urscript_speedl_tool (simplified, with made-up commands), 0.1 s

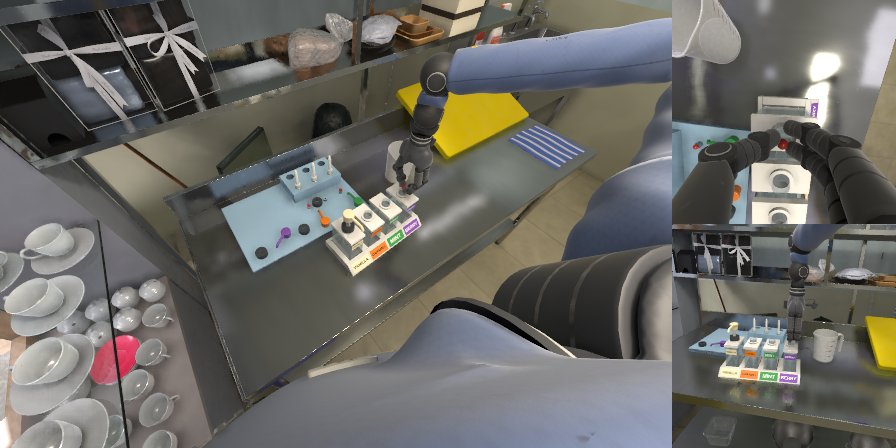R 240 635 637, 0 100 0, 61 0 -80, 4, tips 0 -16 177, 15 8 177, -15 13 178. Head -24 53. Camera 808, 0 80 59, 100 0 0

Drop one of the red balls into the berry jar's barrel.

speedl(in_tool([-0.004, -0.005, -0.004, 0.00, 0.00, 0.00]), a=5)
rq_move(252)
set_thumb([0.000, -0.010, 0.010])
set_index([0.000, 0.000, 0.000])
set_middle([0.000, 0.036, 0.012])
set_head([0.00, 0.00])
